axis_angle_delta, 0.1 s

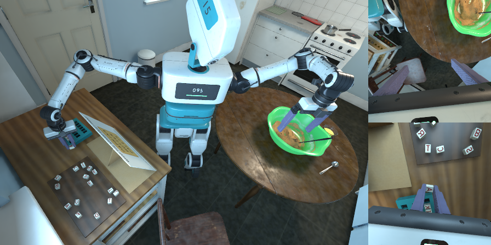R 208 -651 80, 0 0 -100, 47 -88 0, 22. L 337 424 429, 0 0 -100, 0 100 0, 128. Base. Camera 805 -179 1003, -64 14 -75, 7 99 12

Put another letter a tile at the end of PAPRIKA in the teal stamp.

right position: -4.4 -2.1 -0.5; rotation: -0.02 0.03 1.00 14.0; gripper: 1.0
left position: 0.0 0.0 0.0
base: 0.0 0.0 0.0
